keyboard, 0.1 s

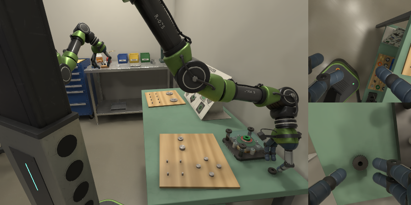R 435 462 461, -1 100 0, 5 0 100, 36, tips 0 -27 145, 12 26 147, -12 26 147. L -349 208 1110, 5 98 17, 96 -10 28, 57, tips 0 31 145, 12 -57 147, -12 -29 147. Base. Camera 515, -1 41 91, 100 3 0

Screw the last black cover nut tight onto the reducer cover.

R> f8 x1 thumb 0 1 0
